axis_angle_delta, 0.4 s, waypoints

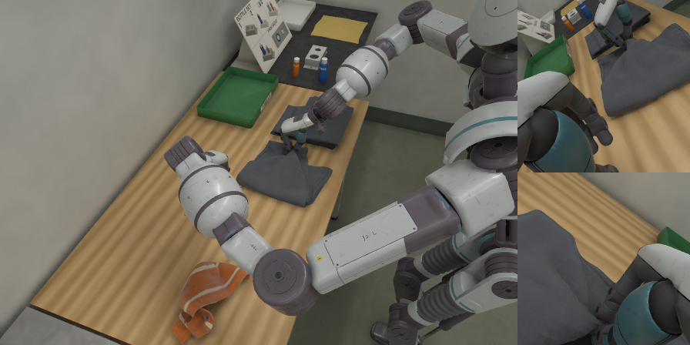R 597 -243 52, 1 0 -100, 100 0 1, 0, tips 20 48 154, 31 63 155, 4 59 153. L 734 107 147, 0 -1 -100, 1 100 -1, 25, tips 21 -36 153, 30 -81 154, 6 -81 155. Base. Camera 275 949 1136, 25 -67 -70, -94 -35 0

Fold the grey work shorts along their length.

right position: -0.3 -0.8 1.2; rotation: -0.49 -0.02 0.87 0.2; thumb: 0.6 3.7 -1.7; index: -0.3 -2.6 -1.2; middle: 0.3 -1.0 -0.5
left position: 0.0 0.0 0.0; rotation: 0.22 -0.98 0.00 0.4; thumb: 0.0 0.0 0.0; index: 0.0 0.0 0.0; middle: 0.0 0.0 0.0
base: 0.0 0.0 0.0
